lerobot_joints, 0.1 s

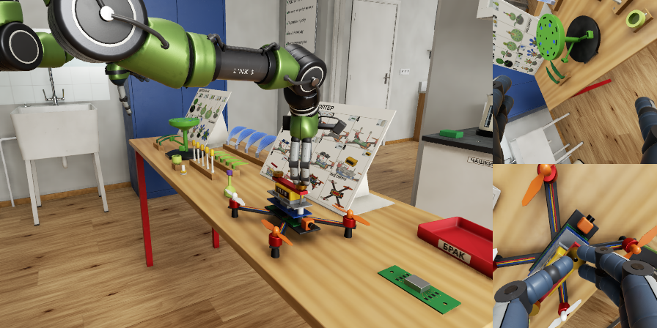R joints 4 9 77 26 -56 135, 569 -222 920, -2 -2 -100, -85 -52 3, 4, tips 0 -11 145, 12 11 146, -12 10 146. L joints 34 0 109 0 -103 0, 482 494 1065, 59 41 -70, -58 -39 -72, 126, tips 0 75 145, 12 -74 147, -12 -74 147. Torso joints 830. Base. Camera 47 -690 1148, 59 76 -27, 79 -62 -1
{"right_j1.pos": 4.5, "right_j2.pos": 8.8, "right_j3.pos": 77.2, "right_j4.pos": 25.7, "right_j5.pos": -56.0, "right_j6.pos": 135.2, "right_grip.pos": 3, "right_thumb_x.pos": 0.0, "right_thumb_y.pos": -10.5, "right_thumb_z.pos": 145.0, "right_index_x.pos": 11.5, "right_index_y.pos": 10.9, "right_index_z.pos": 146.4, "right_middle_x.pos": -11.5, "right_middle_y.pos": 10.2, "right_middle_z.pos": 146.4, "left_j1.pos": 34.1, "left_j2.pos": -0.1, "left_j3.pos": 108.9, "left_j4.pos": -0.2, "left_j5.pos": -103.0, "left_j6.pos": 0.2, "left_grip.pos": 100, "left_thumb_x.pos": 0.0, "left_thumb_y.pos": 75.2, "left_thumb_z.pos": 145.4, "left_index_x.pos": 11.5, "left_index_y.pos": -74.1, "left_index_z.pos": 146.5, "left_middle_x.pos": -11.5, "left_middle_y.pos": -74.1, "left_middle_z.pos": 146.5, "t1.pos": 829.9, "forward.pos": 0.0, "left.pos": 0.0, "turn_left.pos": 0.0}

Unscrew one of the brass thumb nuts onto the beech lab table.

{"right_j1.pos": 7.5, "right_j2.pos": 15.2, "right_j3.pos": 68.0, "right_j4.pos": 38.5, "right_j5.pos": -77.9, "right_j6.pos": 94.5, "right_grip.pos": 5, "right_thumb_x.pos": 0.0, "right_thumb_y.pos": -12.5, "right_thumb_z.pos": 146.0, "right_index_x.pos": 11.5, "right_index_y.pos": 10.3, "right_index_z.pos": 146.5, "right_middle_x.pos": -11.5, "right_middle_y.pos": 10.2, "right_middle_z.pos": 146.4, "left_j1.pos": 34.1, "left_j2.pos": 0.0, "left_j3.pos": 109.0, "left_j4.pos": -0.2, "left_j5.pos": -103.1, "left_j6.pos": 0.3, "left_grip.pos": 100, "left_thumb_x.pos": 0.0, "left_thumb_y.pos": 75.2, "left_thumb_z.pos": 145.4, "left_index_x.pos": 11.5, "left_index_y.pos": -74.1, "left_index_z.pos": 146.5, "left_middle_x.pos": -11.5, "left_middle_y.pos": -74.1, "left_middle_z.pos": 146.5, "t1.pos": 829.4, "forward.pos": 0.1, "left.pos": 0.0, "turn_left.pos": 0.0}
